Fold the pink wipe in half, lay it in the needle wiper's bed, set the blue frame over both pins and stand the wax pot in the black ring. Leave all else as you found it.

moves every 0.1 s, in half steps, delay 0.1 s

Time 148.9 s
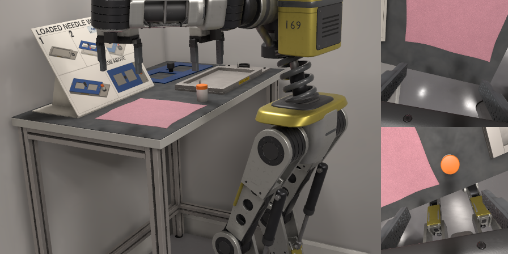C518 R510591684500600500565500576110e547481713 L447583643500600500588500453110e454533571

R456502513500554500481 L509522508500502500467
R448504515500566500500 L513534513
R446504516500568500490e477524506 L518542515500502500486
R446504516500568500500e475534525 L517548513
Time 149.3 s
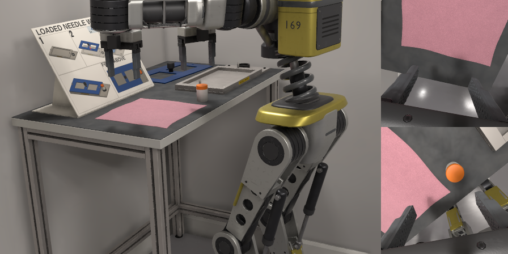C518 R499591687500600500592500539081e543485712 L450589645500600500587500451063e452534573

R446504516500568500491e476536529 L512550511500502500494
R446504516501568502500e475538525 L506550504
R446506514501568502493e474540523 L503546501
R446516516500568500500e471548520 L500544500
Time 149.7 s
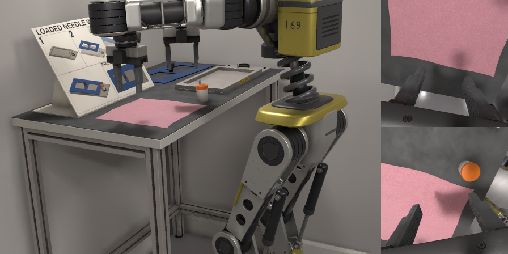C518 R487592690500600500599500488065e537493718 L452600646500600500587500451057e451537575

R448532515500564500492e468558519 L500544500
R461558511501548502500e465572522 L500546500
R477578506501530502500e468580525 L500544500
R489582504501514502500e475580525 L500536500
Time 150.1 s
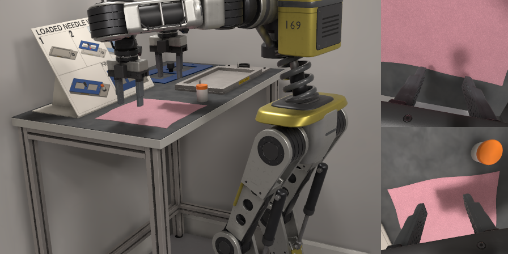C518 R479604693500600500588500452057e530509723 L452610646500600500587500451057e451540576

R496570501e484568520 L500528500
R500542500e491540509 L500514500
R502514499500500500500e497514503
hold
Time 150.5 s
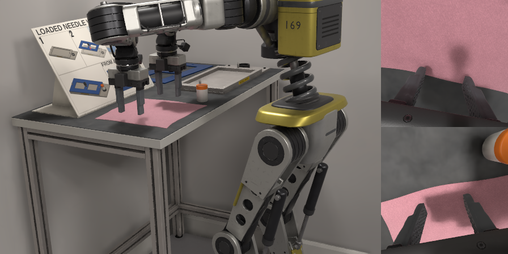C518 R478614693500600500587500451057e528518726 L452614646500600500587500451057e451541577

L500500500
R500502500 L500504500
R503516501e501516508 L504516499
R505530503500498500500e498532513 L507530496500498500500
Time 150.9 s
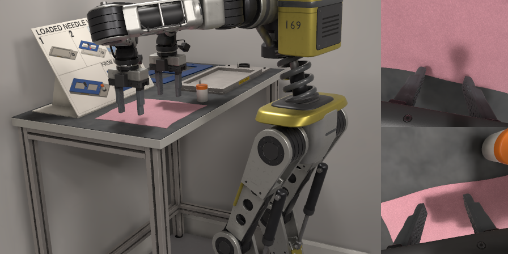C518 R478615693500600500587500451057e528520726 L452615646500600500587500451057e451541577

R505532503e501534516 L505532496
R501524502e499530511 L502524499
R500512500e500518506 L500512500
R500504500500500500489e502510506 L500506500500500500490
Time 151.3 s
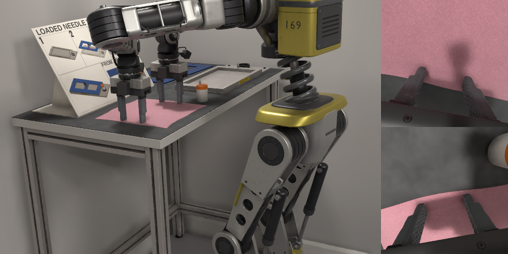C518 R479620693500600500587500452057e528526729 L453620646500600500587500451057e451543577

Re501508504
R498504501500500500490 L500506500500500500490
R498504501500500500490 L499506498500500500490
R500504500500500500490 L499506498500500500490
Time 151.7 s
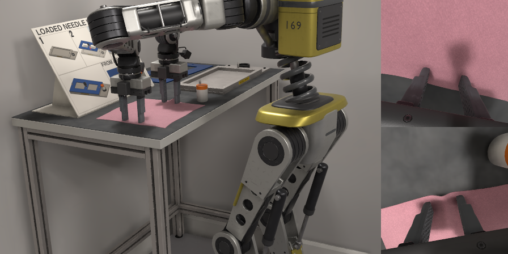C518 R479620693500600500588500452037e528526729 L453620646500600500587500451039e451543577

R500504500500500500490 L497506499500500500490
R501504502500500500490 L497506499500500500490
R501504502500500500490 L497506499500500500490
R499504503500500500491 L497506499500500500490
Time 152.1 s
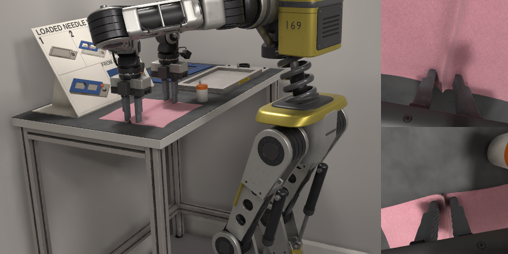C518 R479620693500600500588500452018e528526729 L453620646500600500587500451020e451543577

R498504501500500500491 L497506499500500500490
R498504501500500500495 L497506499500500500491
L497506499500498500495
L499506498500498500495
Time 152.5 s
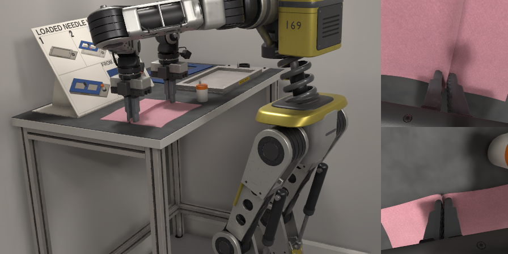C518 R479620693500600500588500452003e528526729 L453620646500600500588501452004e451543577

hold
hold
R500474500 L501474497
R500440500 L501440497
R501414502 L500414500
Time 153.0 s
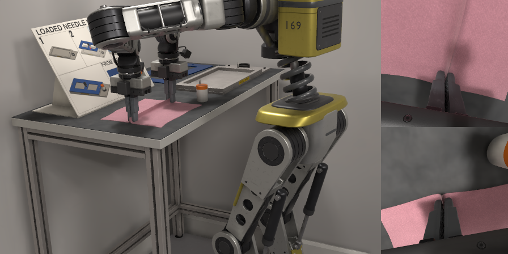C518 R479616693500600500588500452003e529523730 L453616646500600500588500452003e451541576

R501404502 L500406500
R500402500 L500402500
R500402500 L501402502e502468499
R504402505 L502402506e499464509
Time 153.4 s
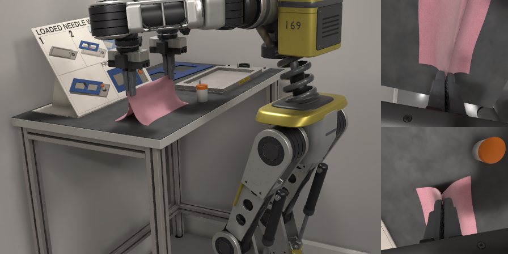C518 R479595693499600500588500452003e534511732 L453595646500600501588501452003e452535573

R509406514 L507406515
R520422540500500500500 L520422540
R529440566503500503500 L529440566501502502500
R539468586e566476547 L537468587501502504500
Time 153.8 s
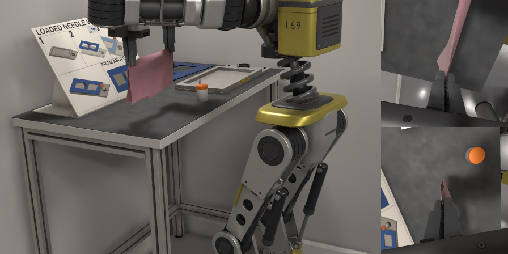C518 R481578698499600500588501452003e541504735 L455578650500600501588501452003e450530578

R545490597501500504500 L545490597502500506500
R546500601501502504500 L546500601504500505500
R546502601503502503500 L546502601504500505500e494482609
R548504598505500503500 L546504601e505478610
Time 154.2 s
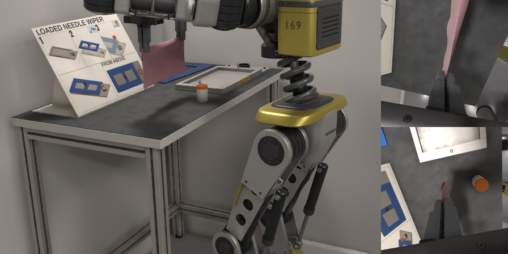C518 R492574721496600502587505451003e560502749 L465574673496600502587505451003e446524606

R548502598503500503500 L546504601504500505500
R546502601503500503500 L544504601504500505500
R546502601504500505500e575514528 L544504601504500505500
R546502599504502505500e571514523 L544504601504502505500
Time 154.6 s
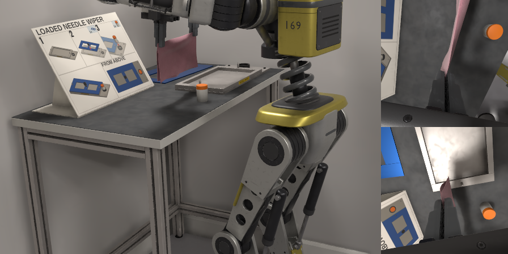C518 R502574743493600504587509452003e577506757 L475574695492600504587508451003e450521631

R546502601503502503500e567518518 L546504601504502505500
R546502601503500503500e562522515 L546504601504500505500
R546502599504500505500e559524512 L544504601504500505500
R548502598e554524509 L542504600504500505500
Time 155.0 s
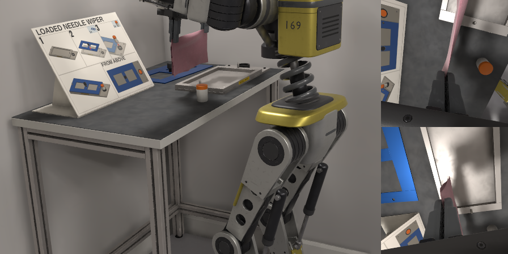C518 R512574765489599506586513451003e591510761 L486574717489599505586512451003e462521652

R546502599503502503500e546522506 L544506599504500505500
R544508595504502505500e537522504 L543510597506502504500
R539518586504500505500 L538518588
R525536555e518536509 L521536556503500503500
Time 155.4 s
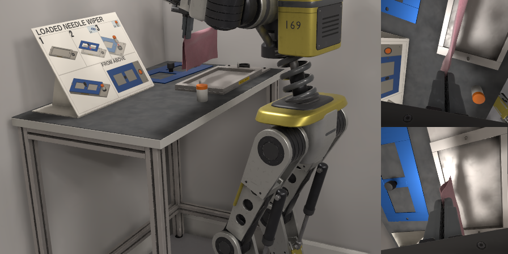C518 R522576786485599508586517451003e600516762 L496576738486599508586516451003e479524669

R509548520 L505550521
R501534502 L495538504
hold
R500500500
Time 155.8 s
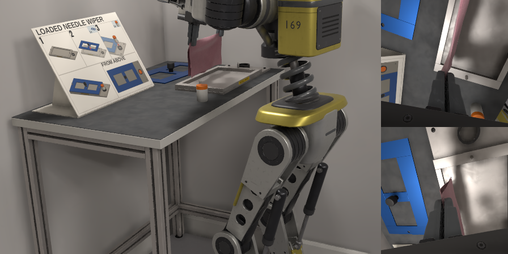C518 R524583791485598508586517451003e600520763 L497584743485599508586517451003e482528671

L500500500
hold
hold
R499522498 L499522498
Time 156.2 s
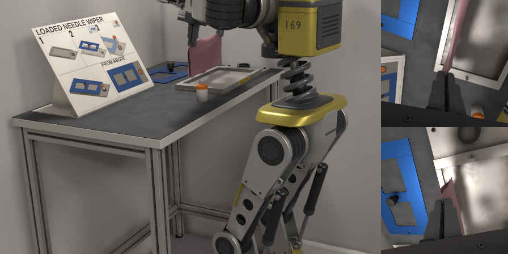C518 R524583791485598509586517451003e600520763 L497584743485598509586517451003e482528671

R503544497 L501544497
R518546490503500503500 L516546490501500504500
R532538481504500505500 L532538481504500505500
R540532476503500508500e557530494 L542534475504500507500e497500499
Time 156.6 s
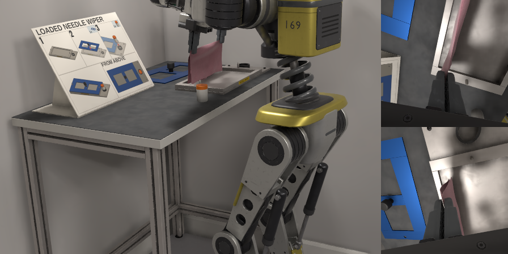C518 R527592789484598510585519452003e605524763 L500592742483598509585519451003e480532670

R540532476503500508500e560534490 L542532475504500507500
R540536480504500507500 L541536478503500508500
R537540479505500509500 L537540477503500508500
R535542480504500507500 L533540480504500507500
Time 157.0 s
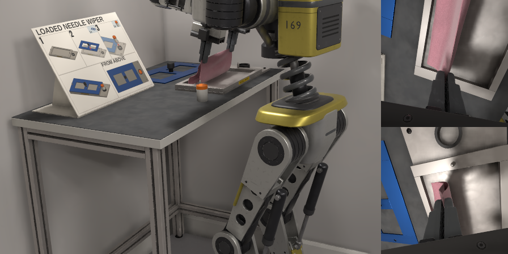C518 R534598785479597512584524452003e615529761 L508598737478597512584525452003e481532671

R533542480504500507500 L532540481504500507500
R527538485504500507500 L527538485502500506500
R521534489502500506500 L521534489502500506500
R518532492501500504500 L518532490
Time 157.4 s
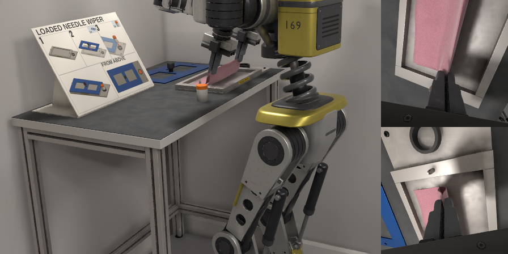C518 R542608780473595516583531453003e625535757 L515608733473595515583531453003e484536673

R516530492 L516532490503500503500
R514530491501500502500 L514530491
R512530492501500504500 L512528492501500502500
R508518497 L507518496e505522503
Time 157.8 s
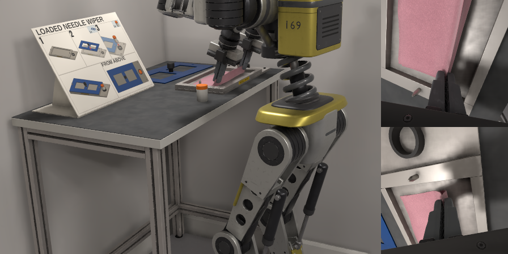C518 R545615778471594516582533453003e628537756 L519615731471594517582533454003e486540674

R502506499500502500515 L502508499501502502515e497516497
Le500510500
R500500500502498499500 L500500500500500500500
hold
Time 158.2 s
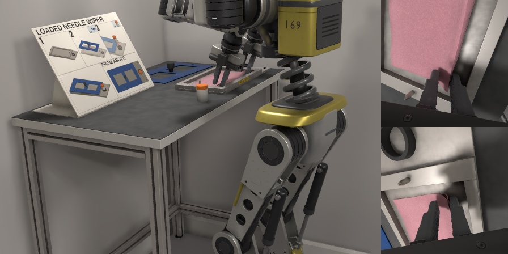C518 R546616778470594517581534453018e628537756 L519617731470594517581535453018e486542674

R500500500500500500500
hold
hold
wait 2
R509474495 L509472495
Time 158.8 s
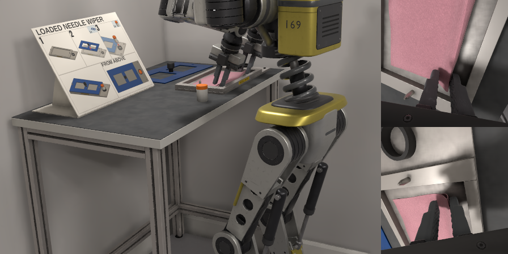C518 R546616778470594517582534454018e628537756 L519617731470594517581534453018e486542674

R514448491500498500504 L513442487500500500508
R503436495506492498500 L493430473499500498500
R482440504511482496507 L464436461496500495520
R447458518518468492500 L430456454495498491500
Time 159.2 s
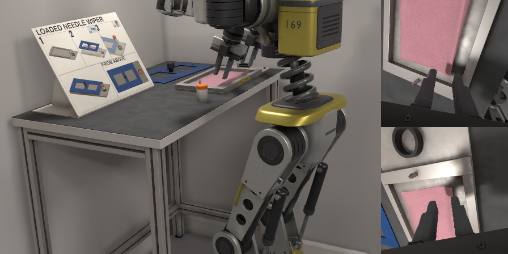C518 R548607777470594518583535456022e632537753 L520606728471594517582534453026e483537672

R417478530525458487508 L404474448492500490513
R400488536530452488500 L391482444492500488500e409484417
R394488537530448488508 L391484444492500488513e416484408
R395488539532446487500 L392482443492500490500e428490406
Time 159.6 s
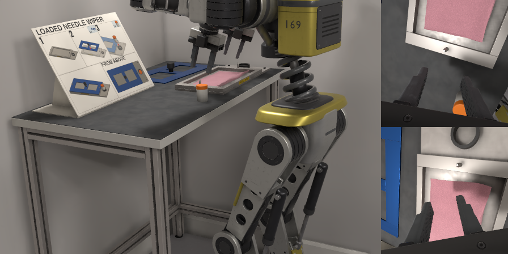C518 R529600784471592527595532495045e611531763 L498598715479597512584524452063e460531653

R395488539532448487508 L393482445494500489513e442492408
R393488540532448489500 L393482445494500489500
R393488540532448489508 L392482443492500490513
R393488540532448489500 L392482443492498490500
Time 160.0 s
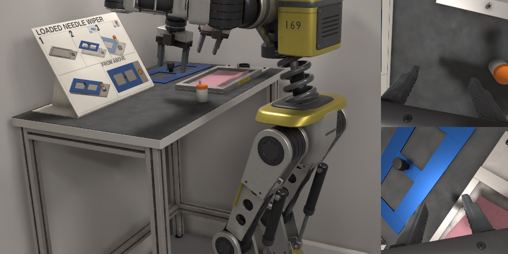C518 R505598792466587536590519539061e589528765 L474594702488599508586515451089e449530631

R398494541530450490503 L392482443492498490512
R412516540525462492500 L393482445492500490500
R429538541515476495500 L398482448492500490508e491496442
R451550537508488497500 L413486453495500491500e495494460
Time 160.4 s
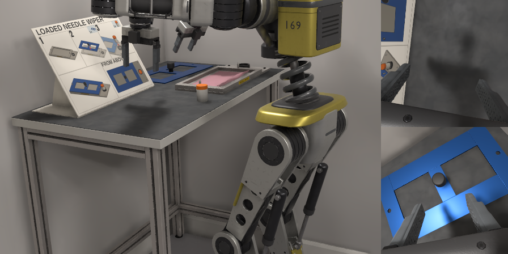C518 R484599800461583540573502568064e570532763 L451590690496600502587505451110e445530616

R470548531 L431488464496500495500
R487530519 L461494479497500497500
R498512507
L500500500
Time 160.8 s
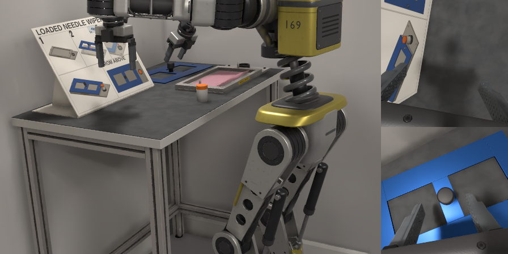C518 R478607806460582541571500570064e564538761 L439588683501600500587499450110e445530612

hold
hold
hold
R492518509500500500493
R485536518500498500486
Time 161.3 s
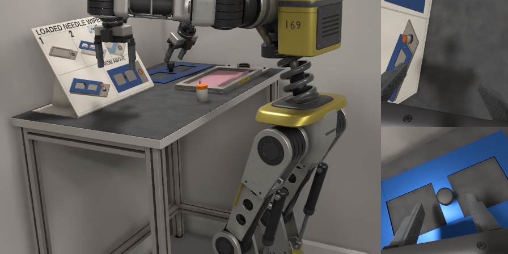C518 R478608806460582541571500570064e563539760 L439588683500600500587500451110e445530612

R479544520
R483540518
R489524510
hold
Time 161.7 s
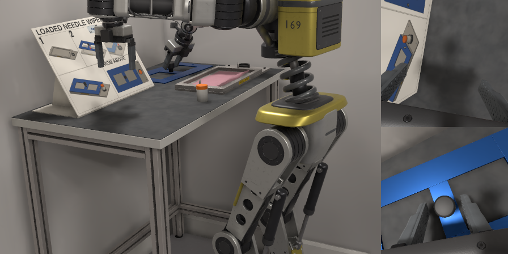C518 R474617810460582540570500571050e556547757 L439588683500600500587500451110e445530612

hold
R501498502500500500460
R501500502500500500460
R500500500500500500460
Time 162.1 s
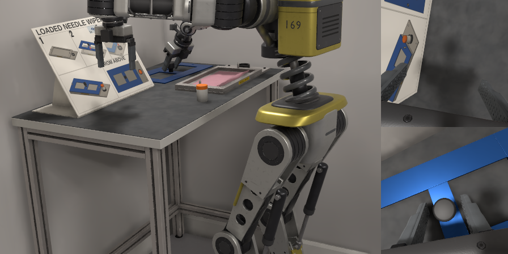C518 R474617810459582540570500571050e556547756 L439588683500600500587500451110e445530612

hold
R500500500
R500500500500500500471
hold
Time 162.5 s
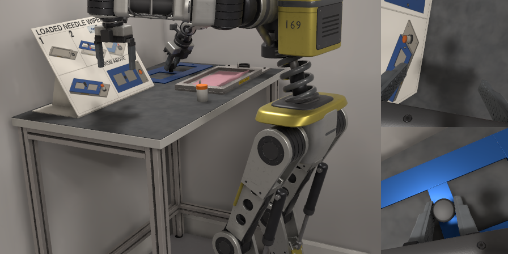C518 R474617810459582540570500571029e556547756 L439588683500600500587500451110e445530612

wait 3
R500470500
R501440497
R513416494
R530418484
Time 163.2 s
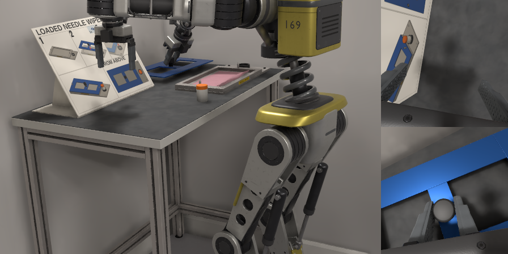C518 R475607809460582540570500571029e560540759 L439588684500600500587500451110e445530612

R557444468
R578474449e595452525
R583492432500498500500e597464518
R575496422500496500500e586478511
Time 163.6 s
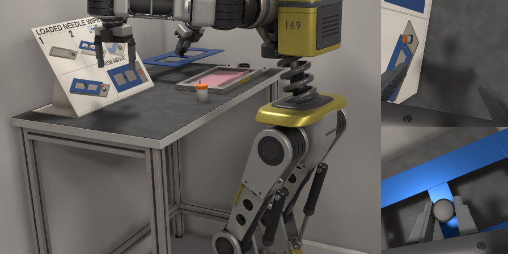C518 R490600799459582541570499571029e579530764 L439588684500600500587500451110e445530612

R571498415498494501500e578486506
R568498414498494501500
R568498414500494500500
R568498414500494500500
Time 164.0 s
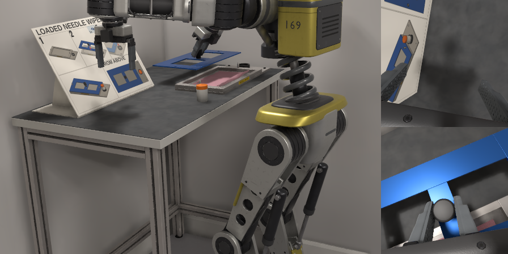C518 R506600781458582539567499574029e596528765 L439588684500600500587500451110e445530612

R568498414500494500500
R564500420
R549514437498496501500
R531526460
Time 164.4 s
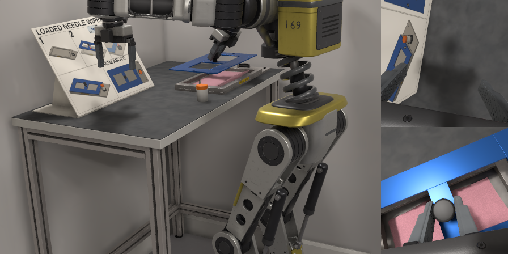C518 R519601764456582537565500576029e608531764 L439588683500600500587500451110e445530612

R515520480500498500500e510520499
hold
hold
hold
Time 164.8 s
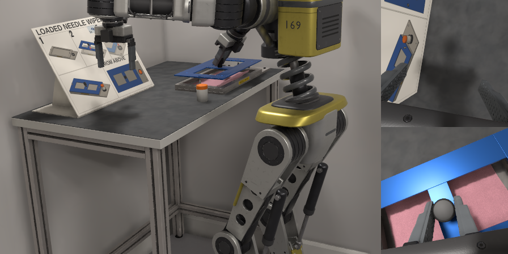C518 R521604762456582537564500577029e609534763 L439588683500600500587500451110e445530612

R500508500
R500518500
R502522499
R502520499
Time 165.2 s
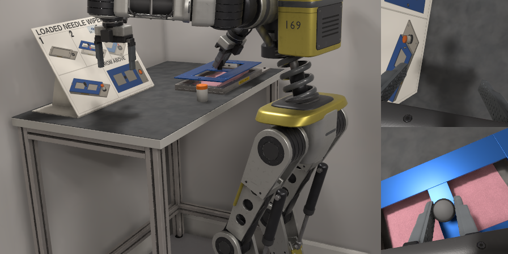C518 R521607762456582537564500577029e608535764 L439588684500600500587500451110e445530612

R501522497
R499520498
R500512500
hold
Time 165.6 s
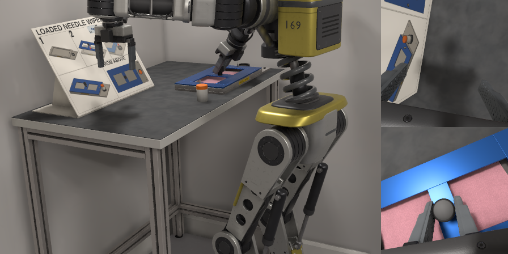C518 R521611762456582537564500577029e607537764 L439588683500600500587500451110e445530612

hold
hold
R500502500500500500527
hold
hold
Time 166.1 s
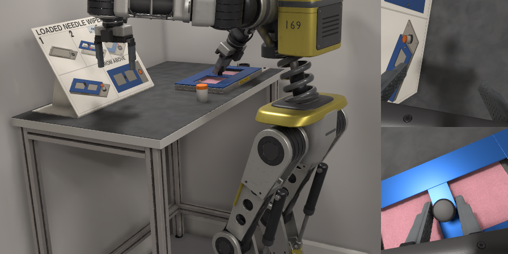C518 R521611762456582537564500577050e607537764 L439588683500600500587500451110e445530612

hold
R506488494
R520464483
R528444470499502498500
